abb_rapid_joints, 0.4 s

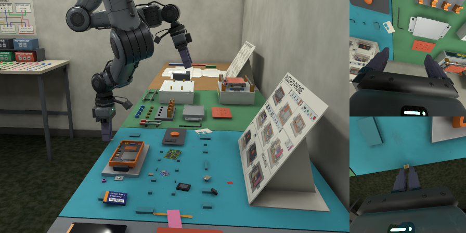R joints 21 6 -119 84 -37 -64 -26, -13 13 13, 0 0 -100, 0 -100 0, 12. L joints -41 -3 3 139 -8 -79 3, 276 248 256, 34 0 -94, 0 100 0, 94. Torso joints 743. Base. Camera 313 -1079 458, -6 95 -31, 100 7 1
T_ROB_R: MoveAbsJ [20.7,6.0,-118.7,84.2,-37.1,-63.9,-25.9], vmax, fine, tool0;
T_ROB_R: g_MoveTo 11.9;
T_ROB_L: MoveAbsJ [-40.5,-2.9,3.3,139.4,-7.7,-78.6,3.2], vmax, fine, tool0;
T_ROB_L: g_MoveTo 94.0;
Set_torso [743.2];
Set_base [0.0,0.0,0.0];

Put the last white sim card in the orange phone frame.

T_ROB_R: MoveAbsJ [18.8,9.0,-112.8,91.0,-44.5,-69.7,-23.9], vmax, fine, tool0;
T_ROB_R: g_MoveTo 10.0;
T_ROB_L: MoveAbsJ [-40.5,-3.3,3.5,139.4,-7.8,-78.6,2.9], vmax, fine, tool0;
